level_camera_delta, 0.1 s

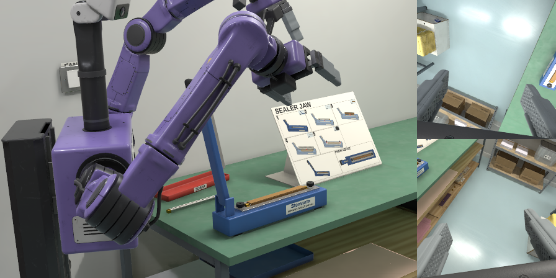R 177 211 1160, 61 51 61, 79 -40 -46, 94. L 177 173 1575, 40 91 -12, -52 33 78, 94. Base. Camera 736, -1 25 97, 100 5 0

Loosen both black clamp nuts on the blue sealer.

R499499501500500500500 L499499502500500500500 B526501559
